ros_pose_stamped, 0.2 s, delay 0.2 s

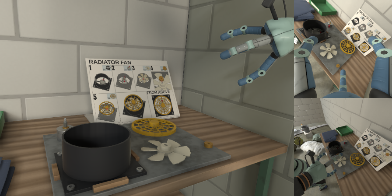R 328 -212 298, 74 50 -46, 52 -85 -8, 138, tips 0 -77 147, 66 39 147, -66 39 147. Camera -58 233 299, 86 -46 -21, -46 -89 5
pose: {position: {x: 0.3283, y: -0.2116, z: 0.2976}, orientation: {x: -0.828, y: -0.214, z: -0.489, w: 0.173}}
gripper: {position: 0.1376}
thumb: {thumb_x: 0.0000, thumb_y: -0.0768, thumb_z: 0.1468}
index: {index_x: 0.0664, index_y: 0.0386, index_z: 0.1470}
middle: {middle_x: -0.0664, middle_y: 0.0386, middle_z: 0.1470}

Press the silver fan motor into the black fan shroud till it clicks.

pose: {position: {x: 0.3706, y: -0.1281, z: 0.2809}, orientation: {x: -0.843, y: -0.274, z: -0.433, w: 0.165}}
gripper: {position: 0.1194}
thumb: {thumb_x: 0.0000, thumb_y: -0.0668, thumb_z: 0.1489}
index: {index_x: 0.0523, index_y: 0.0303, index_z: 0.1501}
middle: {middle_x: -0.0523, middle_y: 0.0303, middle_z: 0.1501}
